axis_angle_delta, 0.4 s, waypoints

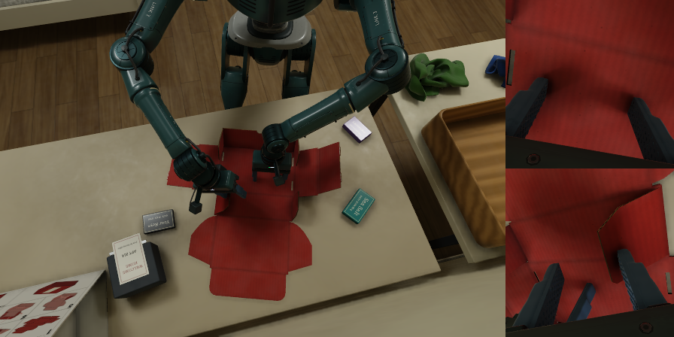R 579 -66 76, 2 45 -89, -6 -89 -45, 54. L 499 38 16, 16 0 -99, 0 -100 0, 80. Base. Camera 831 0 896, -38 -2 -92, -8 100 1

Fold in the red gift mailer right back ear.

right position: 0.5 -3.3 3.5; rotation: -0.50 0.29 -0.82 29.8; gripper: 10.0
left position: -0.1 -0.1 -1.2; rotation: -0.22 0.95 0.23 0.2; gripper: 8.0
base: 0.0 0.0 0.0
